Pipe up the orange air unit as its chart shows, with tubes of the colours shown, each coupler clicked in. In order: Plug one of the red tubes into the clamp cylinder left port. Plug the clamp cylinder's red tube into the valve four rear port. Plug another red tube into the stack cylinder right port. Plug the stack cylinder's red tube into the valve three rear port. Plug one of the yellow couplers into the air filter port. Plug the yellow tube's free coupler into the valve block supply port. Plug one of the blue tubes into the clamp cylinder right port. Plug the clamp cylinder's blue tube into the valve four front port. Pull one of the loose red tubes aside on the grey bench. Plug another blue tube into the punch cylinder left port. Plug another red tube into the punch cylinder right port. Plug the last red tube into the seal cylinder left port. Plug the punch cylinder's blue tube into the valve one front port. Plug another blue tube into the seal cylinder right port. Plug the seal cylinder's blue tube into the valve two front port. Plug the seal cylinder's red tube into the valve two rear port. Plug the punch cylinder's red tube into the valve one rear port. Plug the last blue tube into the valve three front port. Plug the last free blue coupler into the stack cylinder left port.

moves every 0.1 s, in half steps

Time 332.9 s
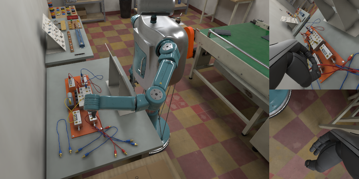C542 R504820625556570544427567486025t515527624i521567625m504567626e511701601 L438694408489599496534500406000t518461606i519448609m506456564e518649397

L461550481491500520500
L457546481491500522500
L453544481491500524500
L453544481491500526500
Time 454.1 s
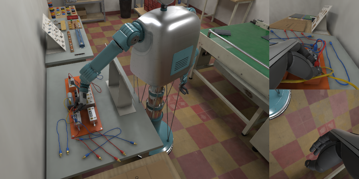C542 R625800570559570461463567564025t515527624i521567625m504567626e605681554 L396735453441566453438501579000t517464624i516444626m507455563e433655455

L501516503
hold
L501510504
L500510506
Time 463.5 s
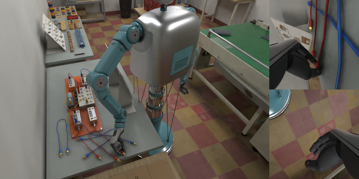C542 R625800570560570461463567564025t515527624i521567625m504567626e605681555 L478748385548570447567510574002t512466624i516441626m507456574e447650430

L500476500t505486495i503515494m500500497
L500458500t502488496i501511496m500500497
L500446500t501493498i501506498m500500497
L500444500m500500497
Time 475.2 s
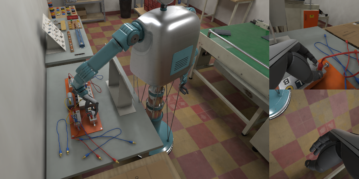C542 R625800570560570461463567564025t515527624i521567625m504567626e605681555 L426732444498570428400493496014t514474624i516433625m506455568e432647446

L501448538501502498500m500501504
L503438524505506497500m500500502
L507436504511512499500m500500502
L514438488517520499500m500500502
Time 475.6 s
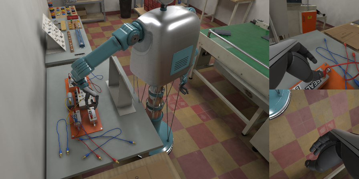C542 R625800570560570461463567564025t515527624i521567625m504567626e605681555 L427720448493574433400494503014t515474625i515433626m506456571e429638442

L520444481522526496500m500500502
L520458481523528493500m500500502
L520474481524530491500
L523484480524530491500
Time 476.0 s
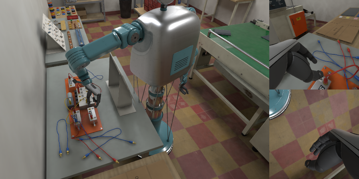C542 R625800570560570461463567564025t515527624i521567625m504567626e605681555 L431712445484584449403496523014t515474625i515433626m506456573e427621435

L524488478524530489500m500500501
L524492476524530489500
L526496477523530488500
L529498473521530486500
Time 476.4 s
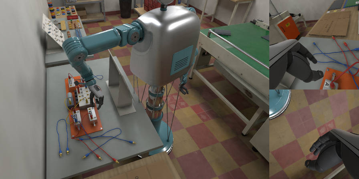C542 R625800570560570461463567564025t515527624i521567625m504567626e605681555 L436711441482593468410498544014t515474625i515433626m506456574e426608434

L530502472522530484500
L532506472522528484500
L532508472520530483500
L535510469518530483500
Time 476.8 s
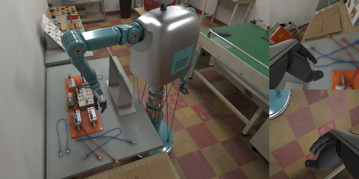C542 R625800570560570461463567564025t515527624i521567625m504567626e605681555 L443713435488598486422500562014t515474625i515433626m506456574e426601435

L537514468517530480500
L537516468517530480500
L539518468517530480500
L539518468515530478500
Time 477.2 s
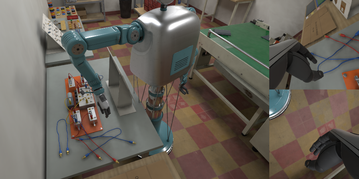C542 R625800570560570461463567564025t515527624i521567625m504567626e605681555 L452716429501600499437502578014t515474625i515433626m506456574e426601435

L542520467512530476500
L542522467510530476500
L544524467509530478500
L544524467510530476500
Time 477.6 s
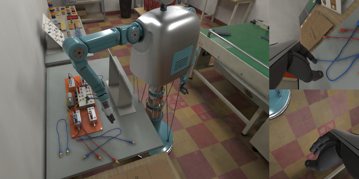C542 R625800570560570461463567564025t515527624i521567625m504567626e605681555 L462721422519598504456504590014t515474625i515433626m506456574e427606434

L544524467508530475500
L543524469506530475500
L543526469503530476500
L543526469503530476500
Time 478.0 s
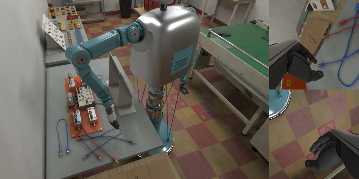C542 R625800570560570461463567564025t515527624i521567625m504567626e605681555 L471726416537593502478506597014t515474625i515433626m506456574e429614431

L541526471501530475500
L537526474499530475500
L537524476499530475500
L536524478498530474500
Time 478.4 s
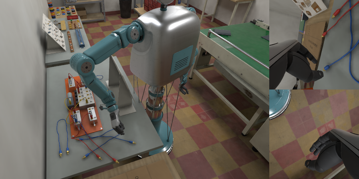C542 R625800570560570461463567564025t515527624i521567625m504567626e605681555 L480731410554584493501508600014t515474625i515433626m506456574e433624429

L534524479496530474500
L531524482495532475500
L529524482494530477500
L527528481495522484500
